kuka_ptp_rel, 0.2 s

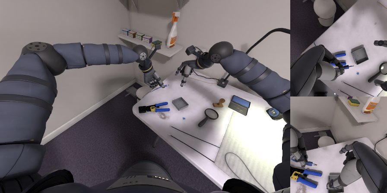R joints 76 52 -64 105 72 -73 52, 570 -173 970, -10 29 -95, 99 10 -7, 62, tips 15 -6 124, 15 99 125, 6 44 74, -10 40 66, -21 39 59. L joints 101 18 -105 84 -69 56 -78, 539 -77 937, -40 -70 -59, -64 -25 73, 0, tips 17 -41 124, 18 -54 126, 6 -45 62, -10 -43 56, -22 -42 51. Torso joints 615. Base. Head 2 50. Camera 127 3 1323, 65 3 -76, 4 -100 0

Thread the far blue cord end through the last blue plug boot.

R: PTP_REL {A1 1.35, A2 -3.48, A3 0.26, A4 -7.87, A5 6.16, A6 -4.08, A7 -2.56}
R: GRIP(44.4)
R: SET_thumb({thumb_x 0.2, thumb_y 4.8, thumb_z -0.1})
R: SET_index({index_x 0.0, index_y -5.8, index_z -0.1})
L: PTP_REL {A1 0.03, A2 0.03, A3 0.00, A4 0.06, A5 -0.01, A6 -0.01, A7 0.04}
